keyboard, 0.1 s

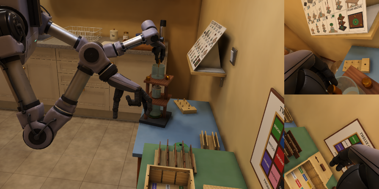R -17 377 701, 13 95 -28, 98 -8 17, 90, tips 15 -5 124, 25 99 125, 5 99 125, -11 40 66, -27 38 59. L 121 395 1410, 0 100 -1, -59 -1 -80, 16, tips 15 -31 124, 22 -62 125, 5 -63 125, -11 -40 60, -27 -37 54. Base. Camera 792, 2 40 91, 100 -5 0

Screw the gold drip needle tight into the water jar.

L> r1 q8 x4 thumb 0 -3 0 index 0 3 0 middle 0 2 0 ring 0 0 6 little 0 0 5
